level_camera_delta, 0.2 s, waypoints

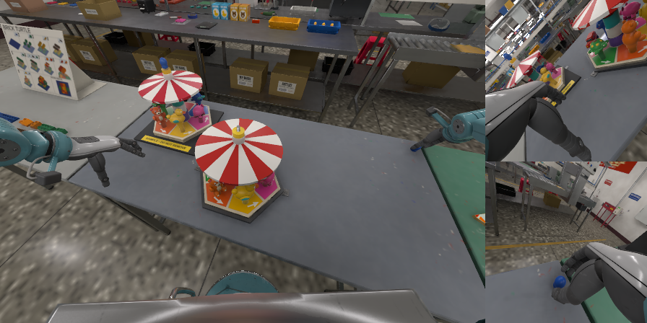R 684 455 430, -9 97 24, 94 0 34, 37, tips 15 21 124, 21 72 126, 4 73 125. L -342 380 271, 0 100 0, -47 0 -88, 96, tips 15 12 123, 21 -106 124, 4 -106 125. Base. Camera 487, 0 79 61, 100 0 0

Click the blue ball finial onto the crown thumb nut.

R499505500500500500492t500504500i500494500m500495500 L500500500 B500500500
